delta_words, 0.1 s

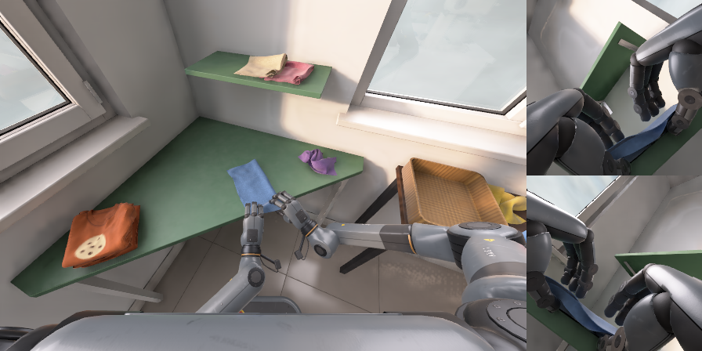R 44 595 346, -60 48 64, -31 -88 36, 23, tips 17 24 124, 25 63 125, 6 63 125, -14 65 121. L -24 593 318, -5 47 88, -7 88 -47, 20, tips 17 -26 124, 25 -62 125, 6 -63 124, -14 -62 121. Base. Head 0 50. Camera 1398, 0 77 64, 100 0 0

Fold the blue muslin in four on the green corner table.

R right 1 down 2 near 1 tipaway 0 close 10t500506500i499494500m500495500r500495500 L down 2 near 2 close 9t500495500i500505500m500505500r500505500 B500500500
